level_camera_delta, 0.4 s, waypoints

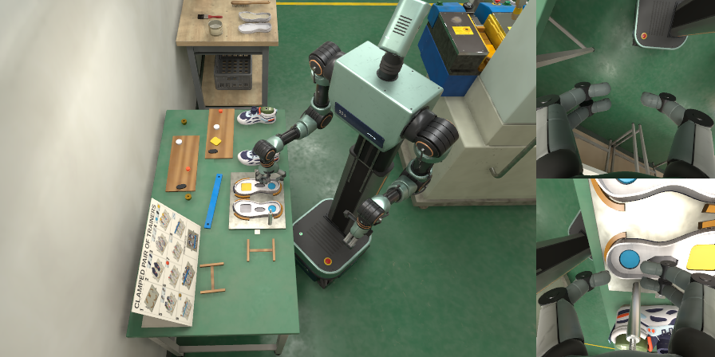R 45 1387 884, 15 99 0, -99 15 -2, 36, tips 0 -27 129, 12 26 131, -12 26 130. L 368 1301 561, 0 100 0, 75 0 66, 36, tips 0 28 129, 12 -26 130, -12 -26 130. Base. Camera 2323, 2 84 54, 100 -2 0

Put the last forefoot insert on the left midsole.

R475471525503536512514t500493502i500507502m500507502 L500500500500500500499t500501499i500500500m500500500 B500500500
